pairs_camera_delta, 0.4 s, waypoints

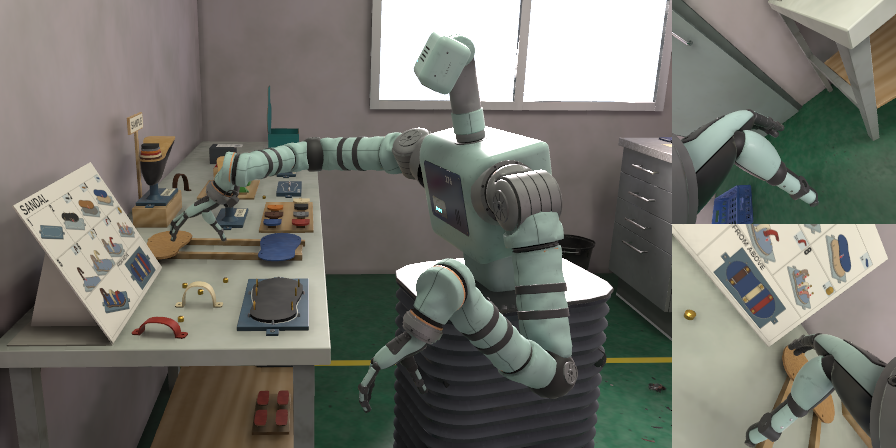R -335 37 1628, -2 92 38, -100 -1 -2, 81, tips 13 -21 97, 18 99 98, 4 100 99. L 95 280 1091, 11 95 30, 96 -18 22, 81, tips 13 10 103, 18 -89 104, 3 -90 105. Base. Camera 548, 1 -96 -27

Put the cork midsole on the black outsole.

R: position x=-103 y=-36 z=+112 rotation rx=-6.4 ry=+0.8 rz=+1.1 thumb thumb_x=+0 thumb_y=+0 thumb_z=+0 index index_x=+0 index_y=+0 index_z=+0 middle middle_x=+0 middle_y=+0 middle_z=+0 | L: position x=+0 y=+0 z=+0
